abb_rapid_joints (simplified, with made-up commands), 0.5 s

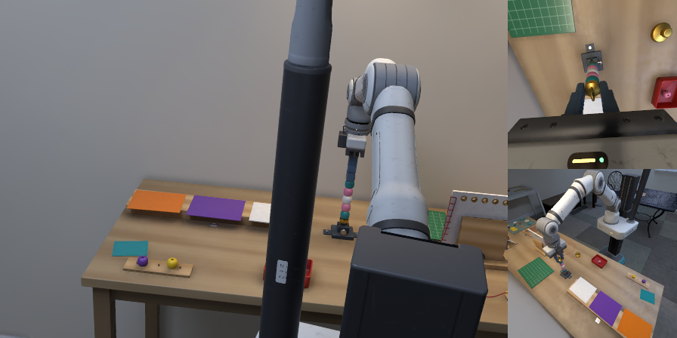R joints -12 50 62 0 68 -85, 733 140 980, 0 0 -100, -99 -12 0, 24. Torso joints 509. Camera -706 45 1588, 89 22 -40, 27 -96 7
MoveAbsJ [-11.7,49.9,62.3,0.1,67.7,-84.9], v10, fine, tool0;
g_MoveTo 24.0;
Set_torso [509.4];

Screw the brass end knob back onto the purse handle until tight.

MoveAbsJ [-11.7,49.9,62.4,-0.3,67.4,-19.3], v10, fine, tool0;
g_MoveTo 0.0;
